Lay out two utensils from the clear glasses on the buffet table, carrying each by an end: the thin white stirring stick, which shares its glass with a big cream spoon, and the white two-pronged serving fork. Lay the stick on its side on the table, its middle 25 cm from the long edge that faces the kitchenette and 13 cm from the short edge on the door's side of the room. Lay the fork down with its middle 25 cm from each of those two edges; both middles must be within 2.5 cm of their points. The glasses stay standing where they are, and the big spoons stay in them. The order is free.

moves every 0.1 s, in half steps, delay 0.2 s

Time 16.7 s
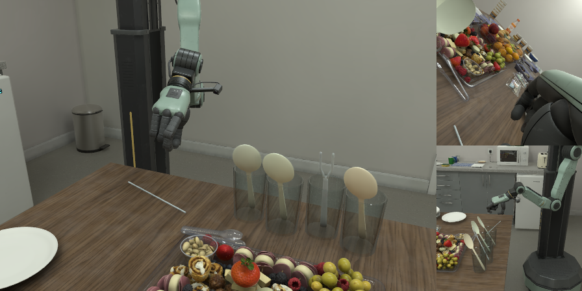C521 R474587465481595474493472404023t522527629i522586631m508552589r487548579e478581583

R570462456494468518500
R570462456492468518500
R570464456492468518500
R570466456494468520500
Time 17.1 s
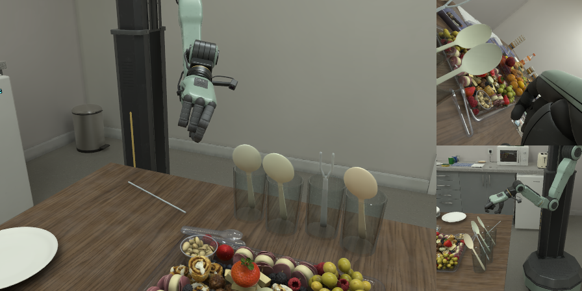C521 R490578455475590465521469407023t522527629i522586631m508552589r487548579e482578575

R570466456494468520500
R570468454492466518500
R570470454492466518500
R570470454494468518500
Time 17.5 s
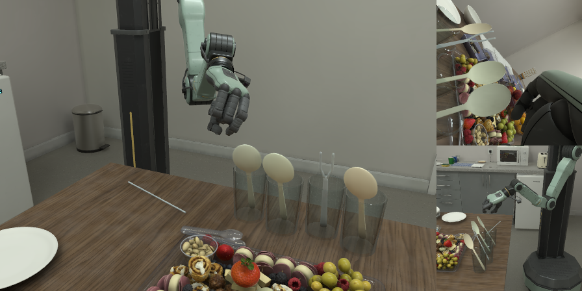C521 R506570444471584454548470417023t522527629i522586631m508552589r487548579e487572565

R572472454494468518500
R572474454492468518500
R570476454494468518500
R572478454494468518500
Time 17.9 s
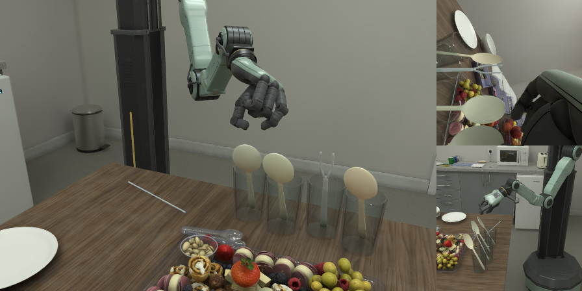C521 R522564433472577443571476433023t522527629i522586631m508552589r487548579e493565555

R572482452494466518500
R570486452494468518500
R562490458494472516500
R552492466494476512500
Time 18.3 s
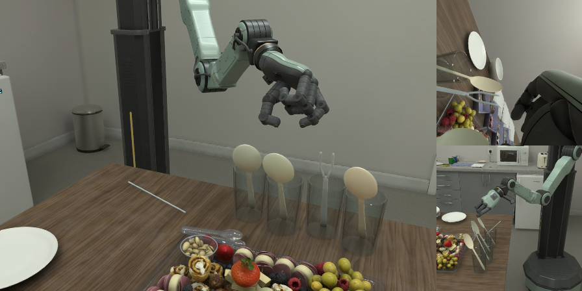C521 R538559422476570433588486454023t522527629i522586631m508552589r487548579e499554544

R538496474496482508500
R524498484498488506500
R510500494
R502500498500498500500
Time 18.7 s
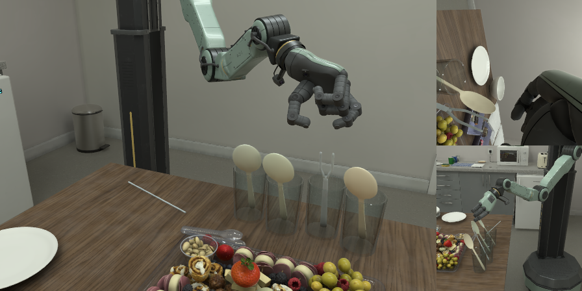C521 R549557415481566427595493469023t522527629i522586631m508552589r487548579e503546539

hold
hold
R500506502
R502514502
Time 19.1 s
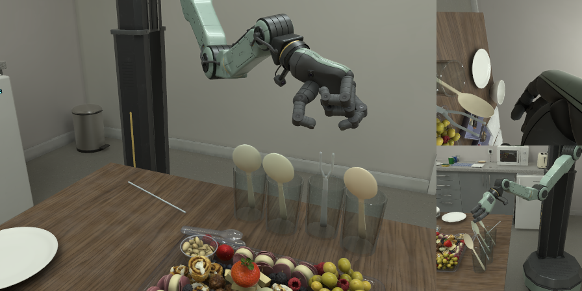C521 R550557414482566427595494471023t522527629i522586631m508552589r487548579e503546538

R504524500
R506532500
R506538500
R506542500
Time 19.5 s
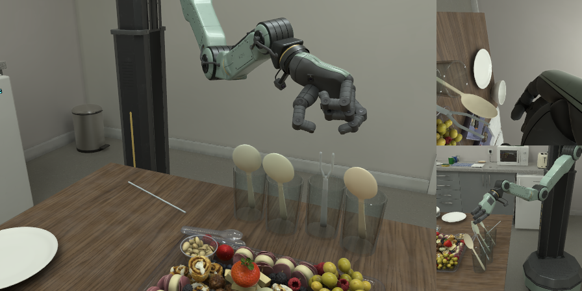C521 R550561414482566427595494471023t522527629i522586631m508552589r487548579e503547539

R506540500
R504532498
R500524494
R498516494
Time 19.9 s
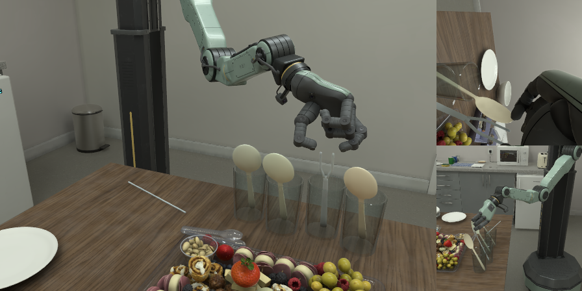C521 R552570414482566427595494471023t522527629i522586631m508552589r487548579e503548541

R498510496
R500506498
R500502498
hold
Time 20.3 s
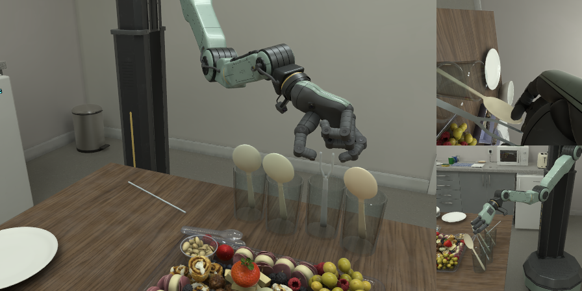C521 R552574413482566427595494471023t522527629i522586631m508552589r487548579e503548540

hold
Rt500502500i500498500
Rt500505500i501495500
Ri501495500
Ri501495500
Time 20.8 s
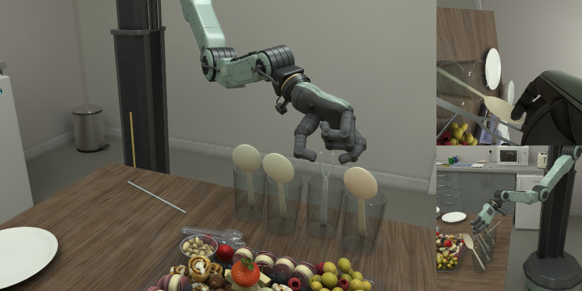C521 R552574413482566427595494471020t522529629i523584631m508552589r487548579e503548540

Rt500502500i500495500
Ri500495500
Rt500502500i500495500
Rt500503500i501495500
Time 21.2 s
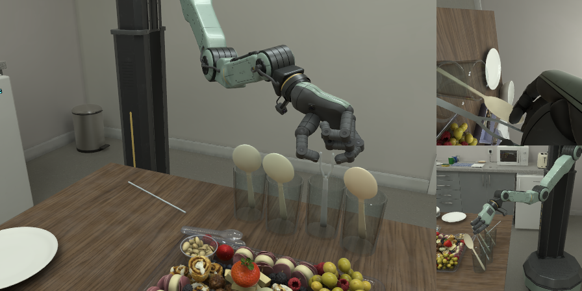C521 R552574413482566427595494471013t522532629i523577631m508552589r487548579e503548540

Rt500504500i501495500
Rt500501499i500498499
Rt500507497i501493496m500500497r500500498
Rt501513494i502488493m500500496r500500496
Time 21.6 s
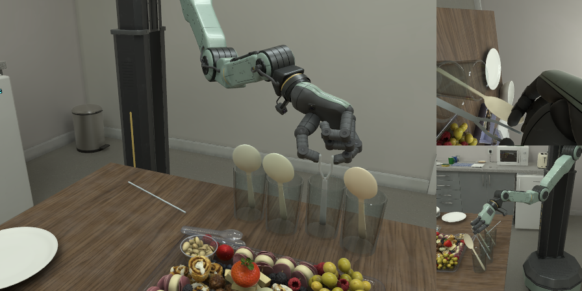C521 R552574413482566427595494471010t522534629i524574632m508552589r487548579e503548540

Rt502515493i503486492m500500496
Rt501516493i503484492m500500496r500500496
Rm500500496r500500497
Rt501516492m500500496r500500497
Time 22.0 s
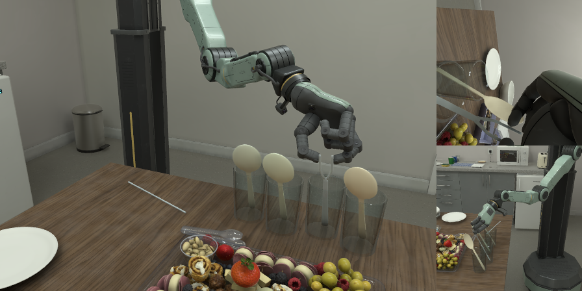C521 R552574413482566427595494471010t523534630i524574631m508552584r487548575e503548540

Rm500500496r500501497
hold
R500494500m500500497r500501497
R498488498
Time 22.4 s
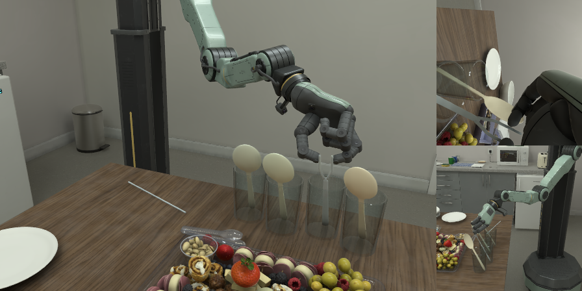C521 R552574413482566427595494471010t523534630i524574631m508552579r487549571e503548540

R496472494m500501498r500501498
R494456488
R492436484m500501498r500502499
R490420480
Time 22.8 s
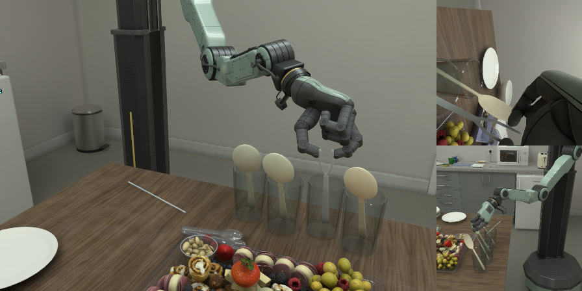C521 R551568411482566427595494471010t523534630i524574631m508553577r486550569e503546538

R488410478
R486406476
R486414478
R490426482
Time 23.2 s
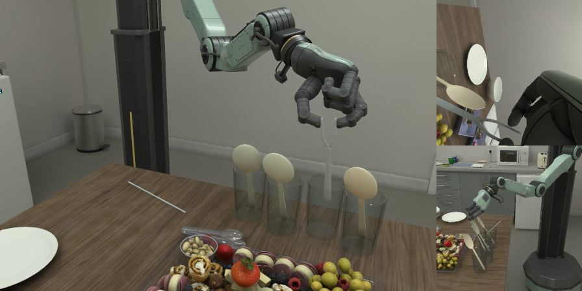C521 R548549406482566427595494471011t523534630i524574631m508554575r486552568e503536532

R494448488
R496466492
R498484496
hold
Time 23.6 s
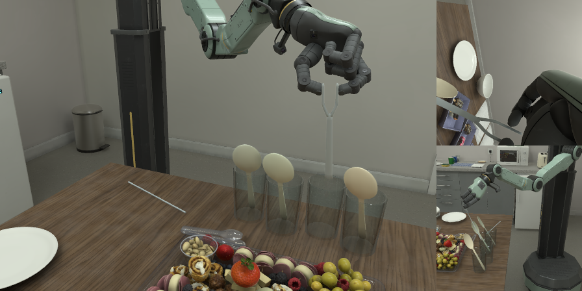C521 R547536403482566427595494471011t523534630i524574631m508554575r486552568e503528527

hold
R490498504500504500500
R478492510500508498500
R460484518502516496500
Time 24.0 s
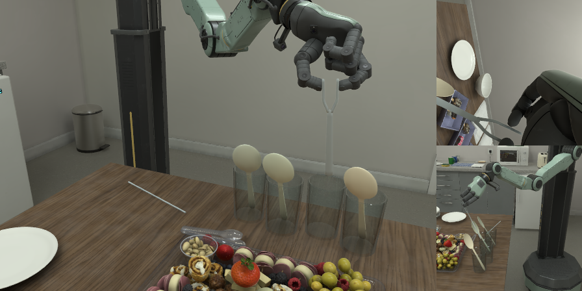C521 R546536403481566427595494470011t523534630i524574631m508554575r486552568e503528527

R442476524502524496500
R428472530504532494500
R418468534504536492500
R414468534504538494500
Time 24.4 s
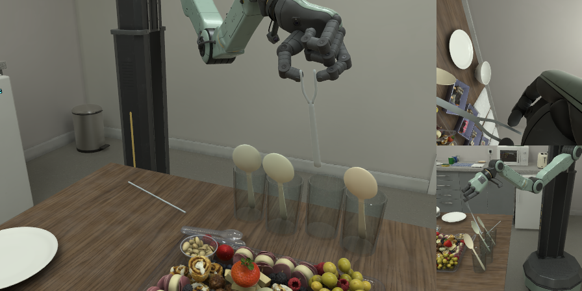C521 R533531409472568432588491454011t523534630i524574631m508554575r486552568e500535530

R412468534506538494500
R410470532506538492500
R410470530504538492500
R410472530504538494500
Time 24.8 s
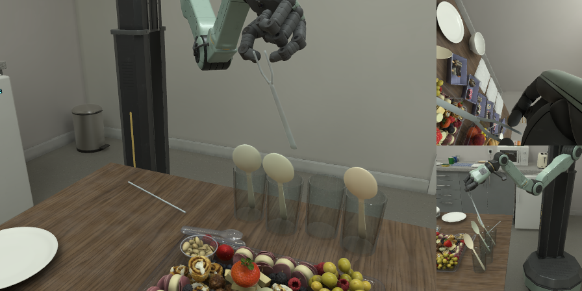C521 R513524416459572444571487431011t523534630i524574631m508554575r486552568e496538531

R408476530506540494500
R406480530506540494500
R406484528506538494500
R404496526506538494500
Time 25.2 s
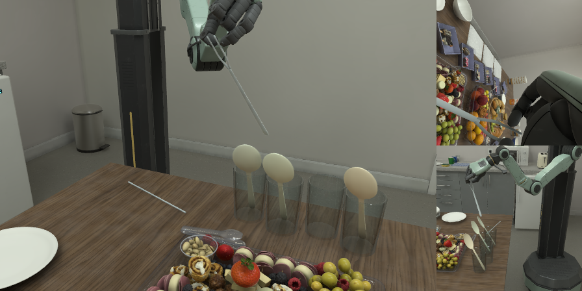C521 R493519424449576460548486413011t523534630i524574631m508554575r486552568e492538530

R406506522504538494500
R412524520504538492500
R420542518506538492500
R430562514506538494500
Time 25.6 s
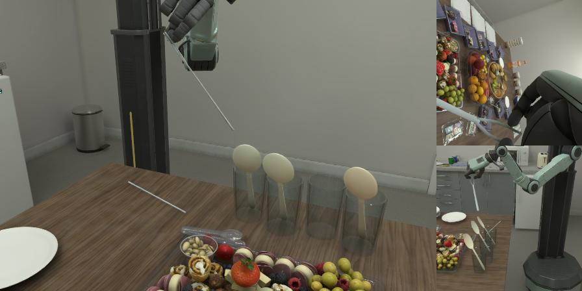C521 R472521429446581478521487403011t523534630i524574631m508554575r486552568e486539529

R440574512504538494500
R452582514504536494500
R460588516504536494500
R462590518504536494500
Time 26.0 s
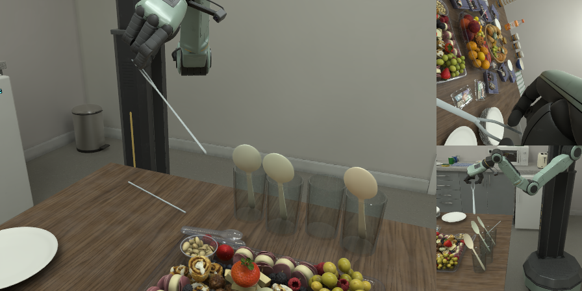C521 R458537433447585496492491401011t523534630i524574631m508554575r486552568e482544532

R464592520504536492500
R464590522504536492500
R464590526504536494500
R462586528504536494500
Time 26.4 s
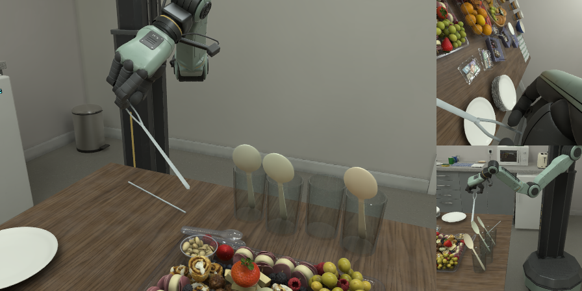C521 R450558438453587514464495407011t523534630i524574631m508554575r486552568e480548536

R460584532504536492500
R460580534500530488500t501517491i503485493r500500499
R460576534496524486500
R460572534490518482500
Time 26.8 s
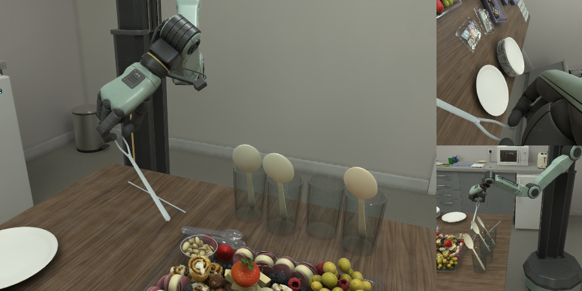C521 R442577446465590526440500420010t523534630i524574631m508554575r486552568e476552539

R464568534482510478500
R466568532478504474500
R470568530474500474500
R472568526474500474500
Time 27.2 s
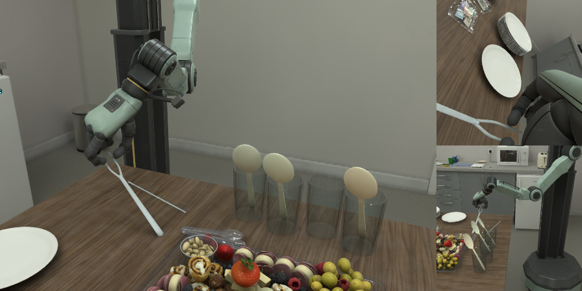C521 R434594453483597518433502425010t522535629i524575632m508554575r486552567e469562549

R476568524474500472500
R480568520474500472500
R484570518474500474500
R488564512476500476500
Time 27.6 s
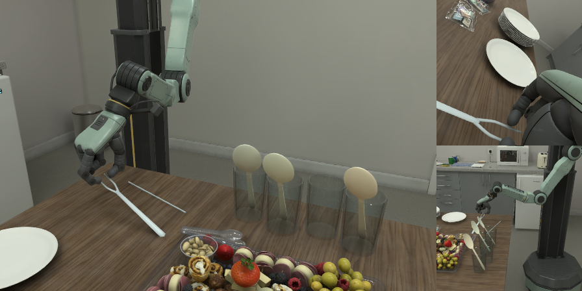C521 R430609457504600499434502425010t522535629i524575632m508554575r486552567e463572565

R490556508478500478500
R494544506482500484500
R496532504488500490500
R498520502494500494500
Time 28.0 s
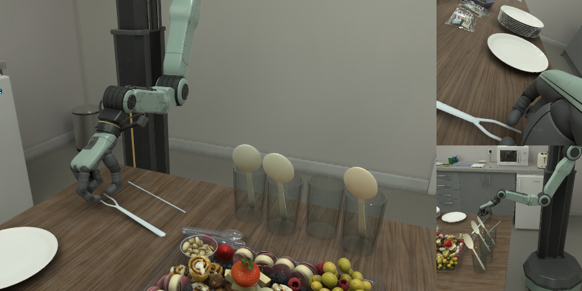C521 R428621458520596483434500425010t522535629i524575632m508554575r486552567e461577575

R500510502496500496500t501511495i502487494
Rt500504498i500495498
Rt500499500i500501500
R500504500
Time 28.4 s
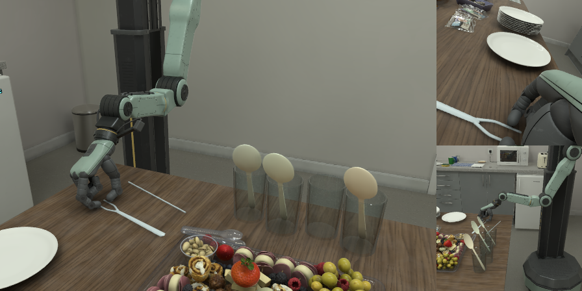C521 R428624459524595479434500425010t522535629i524575632m508554575r486552567e461578577

Rt500498500i500501500
R500500500i500502500
Rt500497500i499505500
Rt500494500i499510500m500499504r500499504
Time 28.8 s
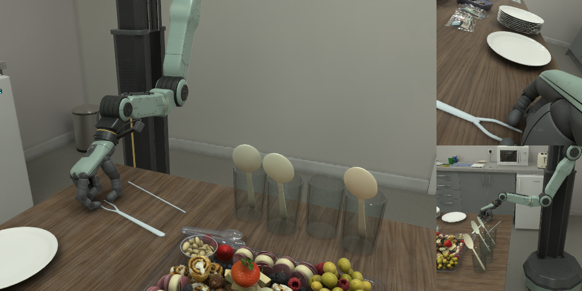C521 R428624459524595479434500425012t522533629i524576632m508554575r486552567e461578576

Rt500492501i498512499m500499507r500497507
Rt500496500i498510498m500500507r500497508
Rm500500507r500499507
Rt500502499i500499499m500500507r500500505
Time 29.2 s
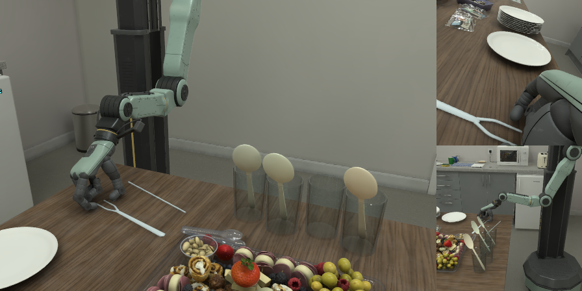C521 R428624459524595480434500425025t522526629i522588631m508553582r487549574e461578576

Ri500496500r500500503
Rt500501500m500500503r500500502
hold
Ri500499500r500500501
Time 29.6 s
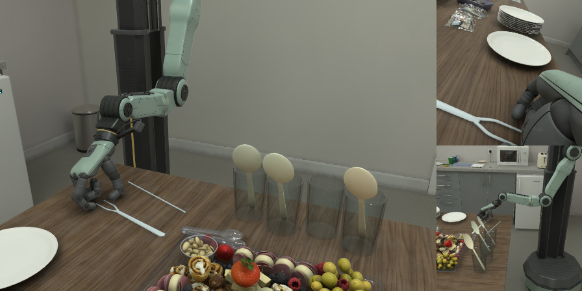C521 R428624459524595480434500425022t522528629i522586630m508552589r487549579e461578576

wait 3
R500492500t500498500i500502501
R500482500
R502466502i500501500
R502452506
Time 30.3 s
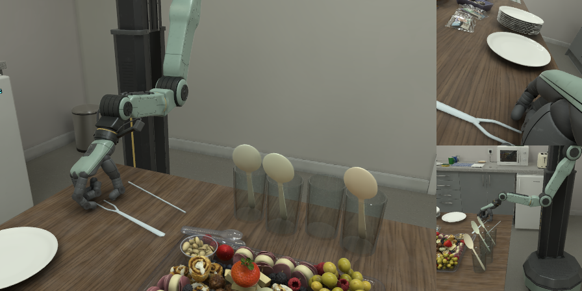C521 R428623459524595480434500425024t522527629i522587631m508552589r487549580e461578576

R504438512
R504426516
R506420522
R508420528
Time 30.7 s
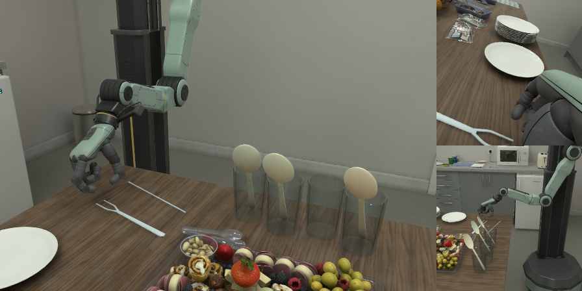C521 R429609461523595479434500425024t522526629i522587630m508552589r487549580e461578577

R510428528
R508440524
R506456518
R502472510
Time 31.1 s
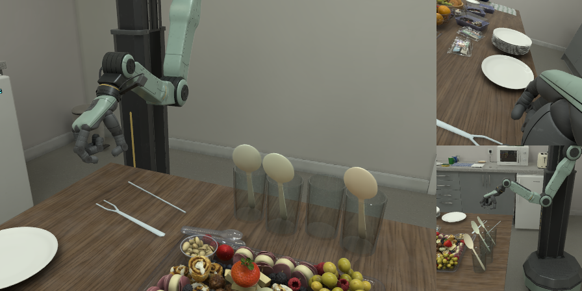C521 R431593467523595479434500425024t522526629i522587630m508552589r487549580e461578577

R500486504
hold
hold
hold
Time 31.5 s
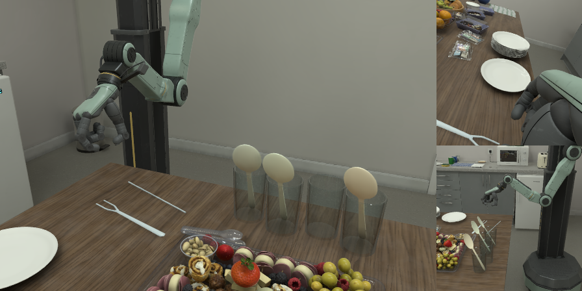C521 R431589468523595479434500425024t522526629i522587630m508552589r487549580e461577576

hold
hold
hold
hold
